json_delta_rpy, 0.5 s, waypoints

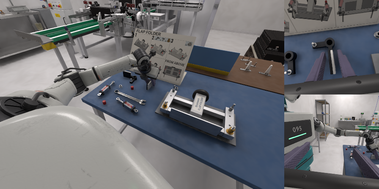R 349 -67 316, -40 91 -11, 91 39 -14, 128. L 584 471 27, 47 16 -87, 33 -95 0, 35. Base. Camera 127 61 481, 50 54 -67, 73 -68 0

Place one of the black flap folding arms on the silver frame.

{"right": {"position": {"x": 0.0, "y": -0.1, "z": 0.0}}, "left": {"position": {"x": 0.2, "y": 0.4, "z": 0.2}, "rotation": {"roll": 0.0, "pitch": -0.2, "yaw": 0.1}, "grip": 0.00}}
